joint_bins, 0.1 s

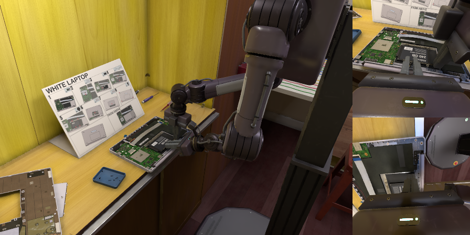R joints 8 -8 -36 68 6 -79 122, 414 33 788, 0 0 -100, -100 2 0, 0. L joints -2 18 -72 71 63 -14 -142, 404 108 791, 91 7 -41, 8 -100 0, 9. Torso joints 872. Base. Camera -65 881 1501, 42 -73 -54, -85 -52 5

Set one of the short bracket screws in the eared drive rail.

128 128 128 128 128 128 128 0 127 131 127 135 130 126 125 22 128 128 128 128
